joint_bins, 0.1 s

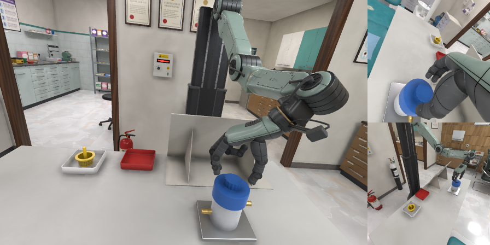R joints -5 44 48 -33 -110 115, 695 -59 175, 0 0 -100, -44 -90 0, 70, tips 20 12 149, 30 101 150, 8 101 150, -14 48 80. Torso joints 837. Base. Camera 1063 -243 445, -93 9 -35, 5 99 10

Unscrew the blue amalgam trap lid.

128 129 125 129 129 130 145 128 130 128 128 125 128 128 125 128 128 128 128 128 128 128 128
